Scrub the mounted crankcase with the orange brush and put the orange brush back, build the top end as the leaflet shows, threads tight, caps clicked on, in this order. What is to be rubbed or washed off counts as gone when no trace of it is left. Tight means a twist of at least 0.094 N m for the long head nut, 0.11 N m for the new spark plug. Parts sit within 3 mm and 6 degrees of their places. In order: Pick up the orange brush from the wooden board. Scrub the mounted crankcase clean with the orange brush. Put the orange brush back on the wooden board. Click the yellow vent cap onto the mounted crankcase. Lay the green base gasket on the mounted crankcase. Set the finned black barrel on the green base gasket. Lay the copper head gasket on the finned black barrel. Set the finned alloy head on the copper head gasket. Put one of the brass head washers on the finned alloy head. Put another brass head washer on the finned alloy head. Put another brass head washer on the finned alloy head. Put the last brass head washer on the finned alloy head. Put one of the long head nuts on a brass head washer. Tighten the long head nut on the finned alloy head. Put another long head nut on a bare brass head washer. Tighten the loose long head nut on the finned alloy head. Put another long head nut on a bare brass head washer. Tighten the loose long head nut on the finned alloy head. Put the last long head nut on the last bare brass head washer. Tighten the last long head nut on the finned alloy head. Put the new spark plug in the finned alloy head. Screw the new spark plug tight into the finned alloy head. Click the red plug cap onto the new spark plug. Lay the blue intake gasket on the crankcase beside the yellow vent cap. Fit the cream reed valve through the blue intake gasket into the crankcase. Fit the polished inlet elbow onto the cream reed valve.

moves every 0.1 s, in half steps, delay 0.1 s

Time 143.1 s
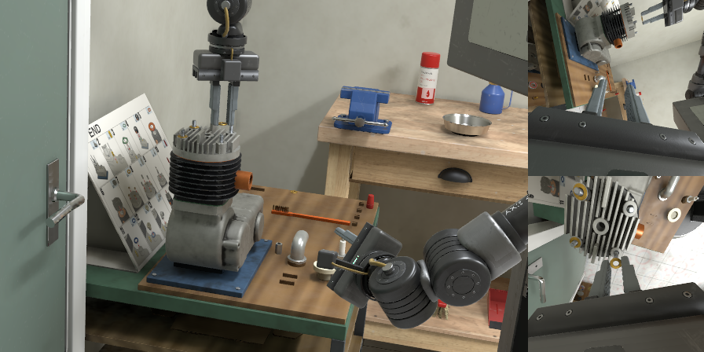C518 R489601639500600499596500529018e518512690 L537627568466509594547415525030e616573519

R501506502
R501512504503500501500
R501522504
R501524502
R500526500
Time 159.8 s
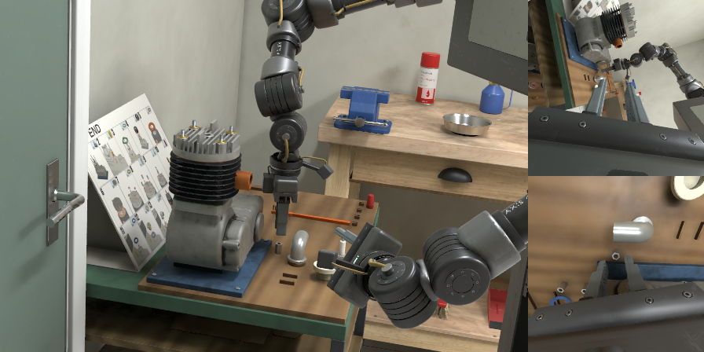C518 R522670684500600500505500400028e519564732 L537627568466509594547415525030e616573519

R500550500e508526486
R501546502e508524486
R499532503
R500516500
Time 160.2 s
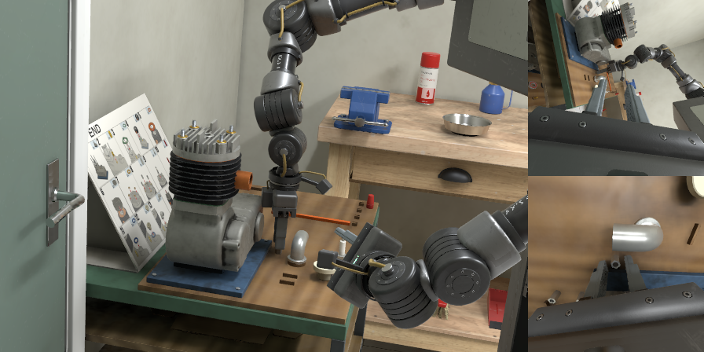C518 R522678684500600500506500400028e520568730 L537627568466509594547415525030e616573519

hold
hold
R500500500498500501472
hold
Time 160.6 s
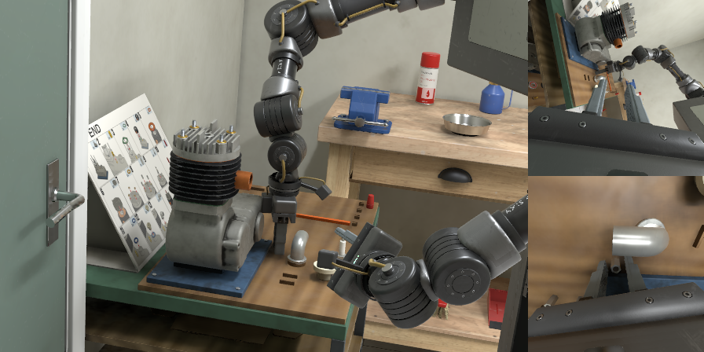C518 R522680684500600500506500400028e521569730 L537627568466509594547415525030e616573519

R501500502500500500500
hold
hold
hold
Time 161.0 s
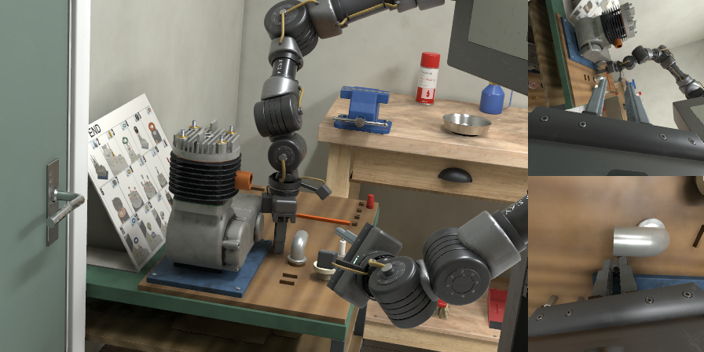C518 R522680684500600500506500400012e521569730 L537627568466509594547415525030e616573519

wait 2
R500486500
R499468498500498500500
R499444496500486500500
R500428494500470500500
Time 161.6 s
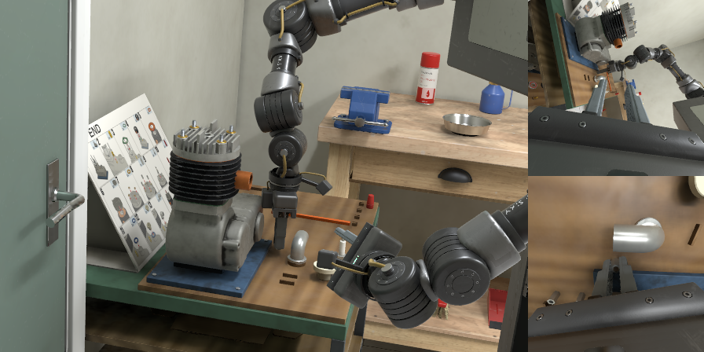C518 R522676684499600500507500400012e520568731 L537627568466509594547415525030e616573519

R498412490500450500500
R499406485500432500500
R498402484502422499500e476418488
R498404484502420499500e479418484
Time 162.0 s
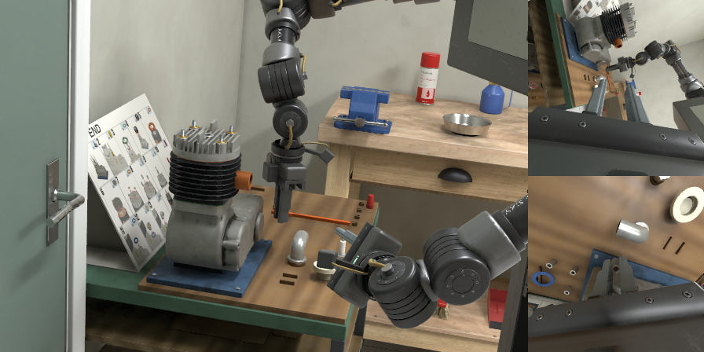C518 R521657681499600499548500412012e515553731 L537627568466509594547415525030e616573519

R496404482501420497500e482416487
R493406481499418498500e487416488
R486408480500420500500e491424488
R479412478500420500500e491426482
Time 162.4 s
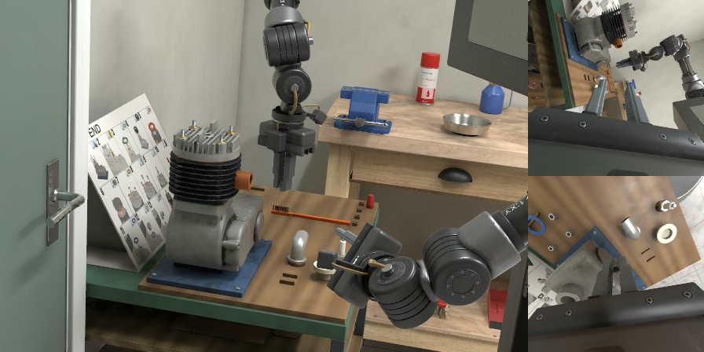C518 R520639678500600499586500449012e513537729 L537627568466509594547415525030e616573519

R469414473500420500500
R463418469502420499500
R455422466502420499500
R450424463500420500500
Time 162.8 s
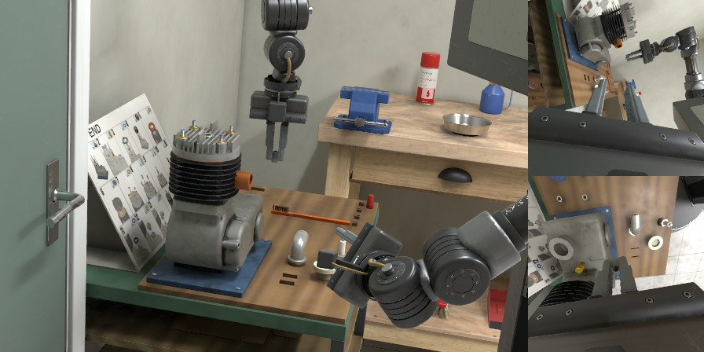C518 R514625673500600500600500494012e512526726 L537627568466509594547415525030e616573519

R448426464500420500500
R447426462500418500500
R445426463500420500500
R445426463500420500500e514438456
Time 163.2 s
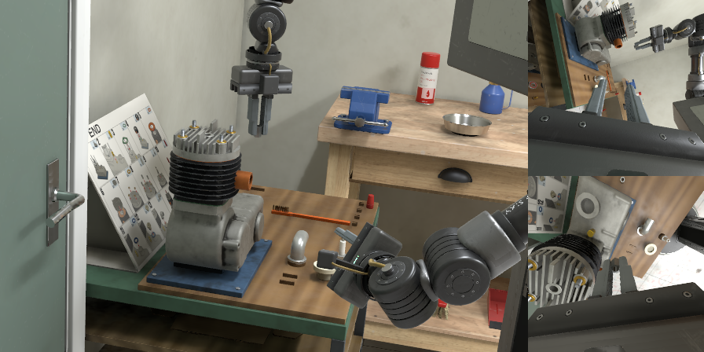C518 R503608665500600500585500552012e514512718 L537627568466509594547415525030e616573519

R451432465500426500500e515442460
R456442469500432500500e515452460
R466462477500448500500
R477482485500464500500
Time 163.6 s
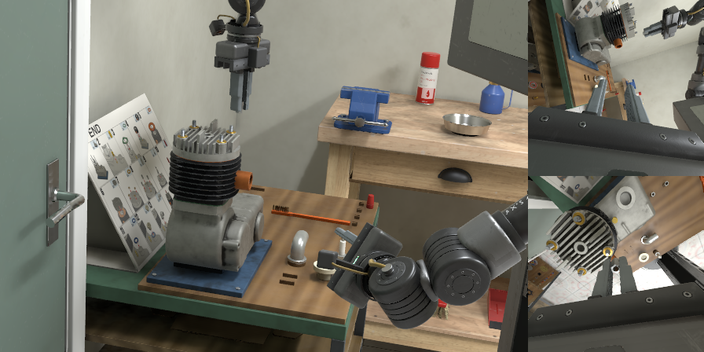C518 R494597658501600500554500584012e517502711 L537627568466509594547415525030e616573519

R487504494500482500500
R495516498498492501500
R498518501
R501514502
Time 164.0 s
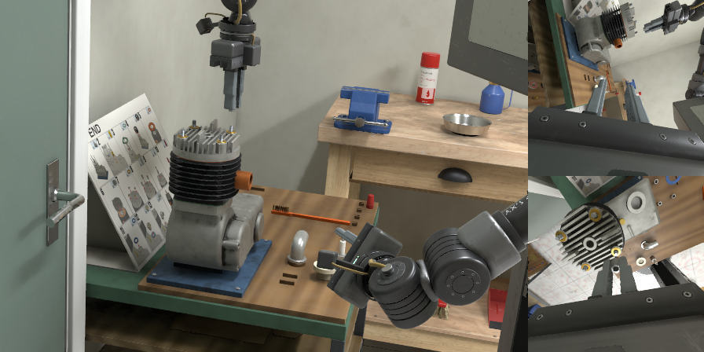C518 R493599657501600500546500589012e516503709 L537627568466509594547415525030e616573519

hold
hold
hold
R500506500
R502514499501500502500
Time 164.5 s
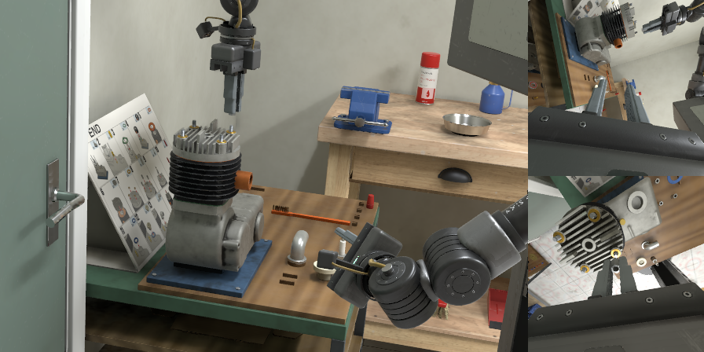C518 R493600657500600500546500589012e516504709 L537627568466509594547415525030e616573519

R502524499
R502526499
R500526500
R500522500
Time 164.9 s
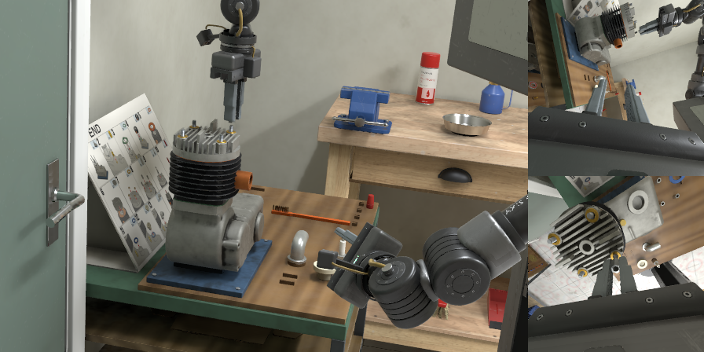C518 R493604657500600500546500589012e516506708 L537627568466509594547415525030e616573519

R500514500
R500508500
R500504500
hold
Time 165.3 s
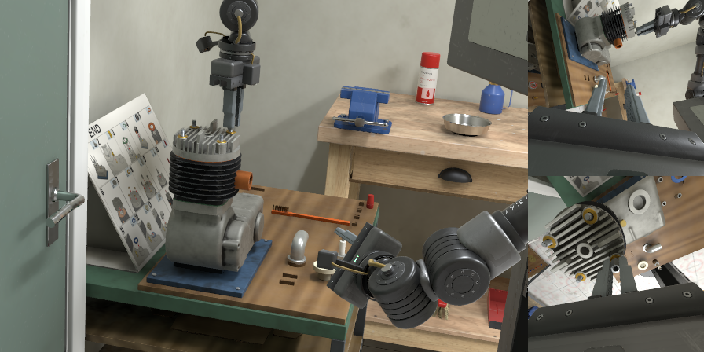C518 R493607657500600500546500589012e515509708 L537627568466509594547415525030e616573519

hold
hold
R500502500500544500500
R500502500500588500500
R500502500500616500500
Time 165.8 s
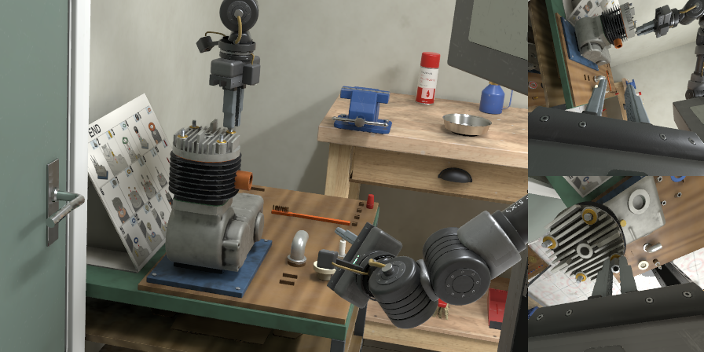C518 R493607657500600500560500580012e515510709 L537627568466509594547415525030e616573519

R500502500500620500500
R500502500500620500500
R500502500500620500500
R500502500500620500500e497518503
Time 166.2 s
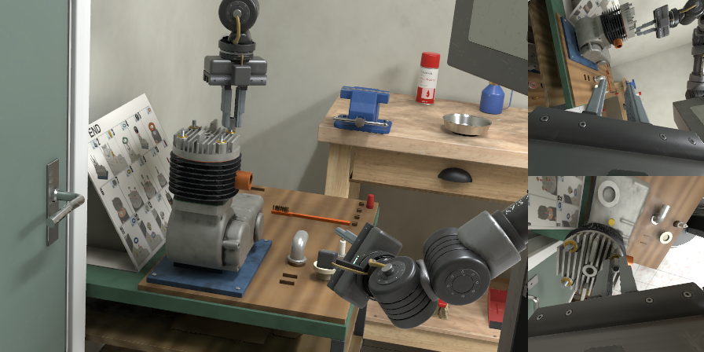C518 R493607657500600500597500523012e514514710 L537627568466509594547415525030e616573519

R502502499500620500500e499504498
R502502499500620500500e500500500
R502502499500620500500e500498496
R502502499499620498500
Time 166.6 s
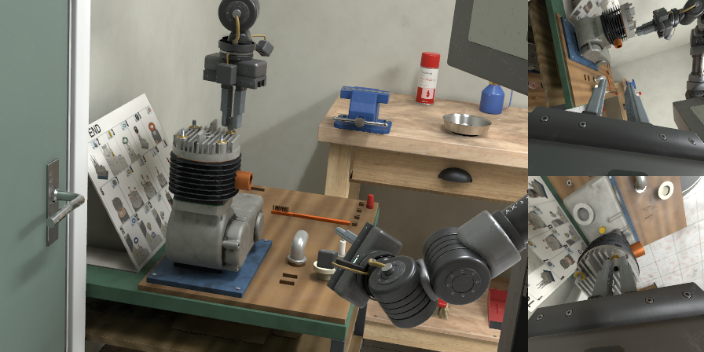C518 R493607657500600500579500438012e513516710 L537627568466509594547415525030e616573519

R502502499499618498500e500500500
R502502499500620500500
R502502499500620500500e501494497
R501502497499620498500
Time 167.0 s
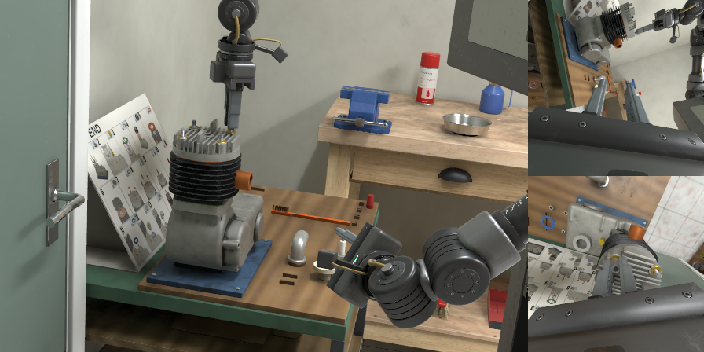C518 R493607657500600500511500401012e513516711 L537627568466509594547415525030e616573519

R501502497500618500500e500500500
R501502497500618500500e499506498
R501502497500618500500e501496502
R501502497500620500500e500500500
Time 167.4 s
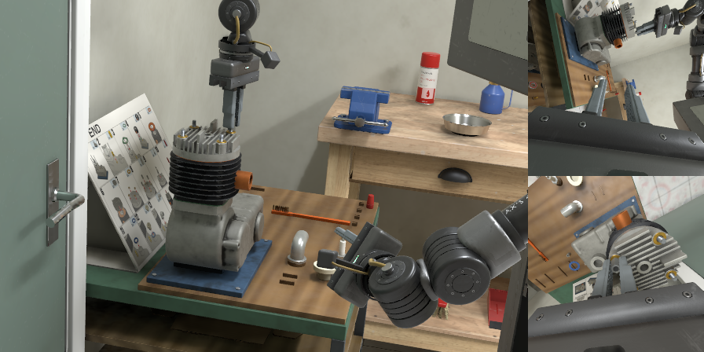C518 R493607658500600500445500416012e513516711 L537627568466509594547415525030e616573519

R501502497500620500500e500502504
R501502497498620501500e500500500
R501502497498620501500e500500500
R501502497498620501500e500498500
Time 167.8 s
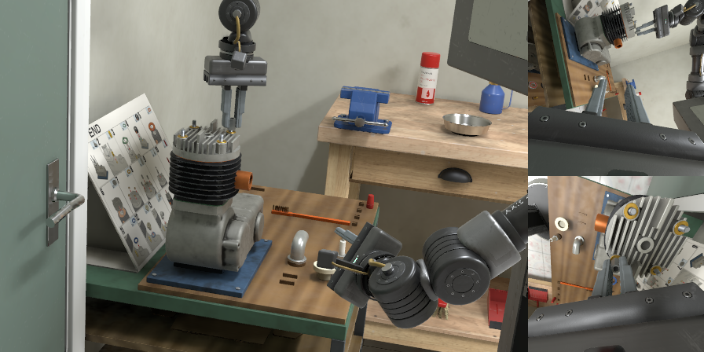C518 R493607658499600500400499491012e513516711 L537627568466509594547415525030e616573519

R501502497498620501500e499504498
R501502497498620501500e500500500
R501502497498620501500
R499502498498618501500e498512501
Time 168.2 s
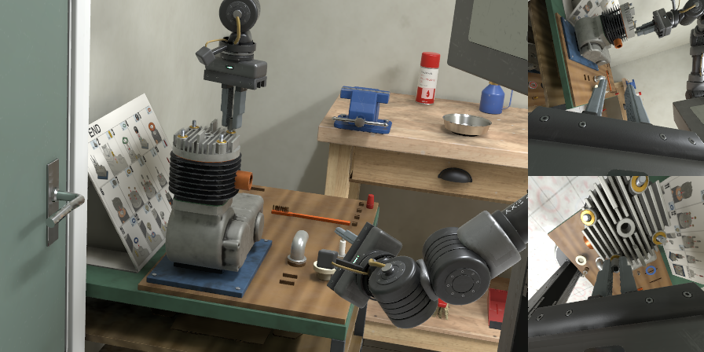C518 R493607658499600500424499565012e513516711 L537627568466509594547415525030e616573519

R499502498498612501500e499504498
R499502498498574501500
R499502498498534501500
hold
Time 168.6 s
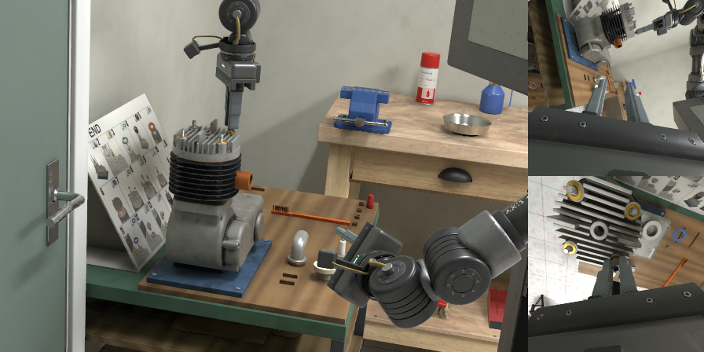C518 R493607657500600501474499597012e513517710 L537627568466509594547415525030e616573519

hold
R499502498500500500510
hold
hold
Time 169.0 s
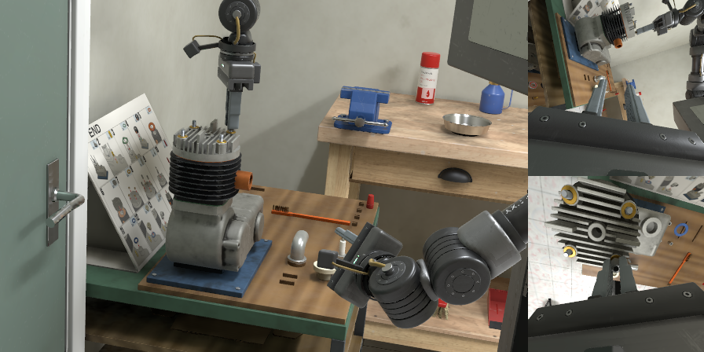C518 R493607657500600501478499597012e513517710 L537627568466509594547415525030e616573519

hold
R500500500500490500500
R500498500500454500500
R501498502498412501500e504478499
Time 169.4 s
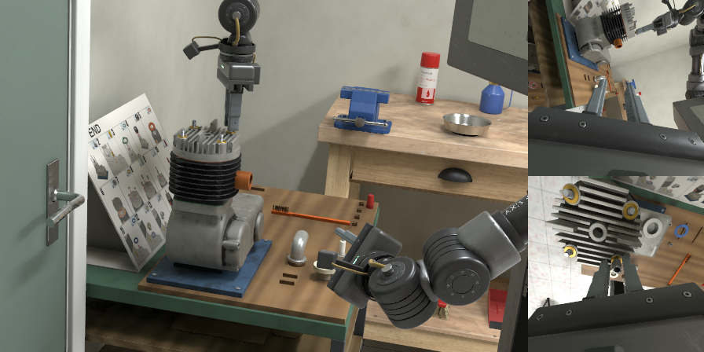C518 R493607657500600501468499595022e513517710 L537627568466509594547415525030e616573519

R501498502498386501500
R503500501500380500500
R500500500500380500500e507472489
R499500498500380500500
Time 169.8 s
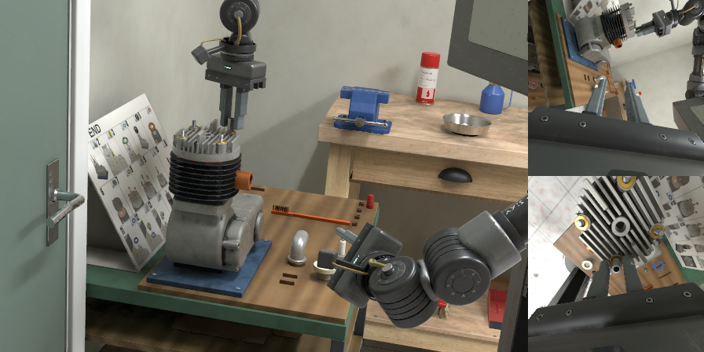C518 R493608657500600500411500545022e514512709 L537627568466509594547415525030e616573519

R500498500500380500500
R503498501500380500500
R501498502500380500500e502492495
R500500500500380500500e499504503
